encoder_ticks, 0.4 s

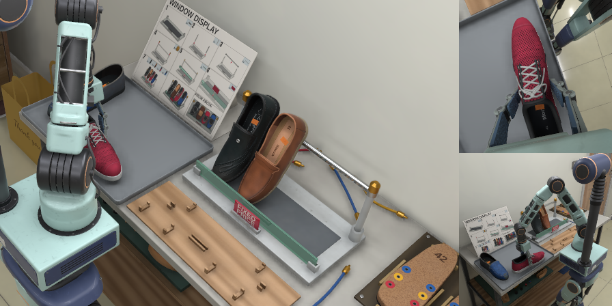R joints -42 30 12 116 -16 44 -19, 289 294 59, -2 -17 -98, -100 10 0, 72. Torso joints 431. Base. Camera -500 -941 1380, 55 48 -68, 72 -69 10
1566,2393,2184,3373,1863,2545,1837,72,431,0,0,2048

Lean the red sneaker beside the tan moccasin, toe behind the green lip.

1597,2296,2208,3366,1904,2634,1798,62,432,0,0,2048
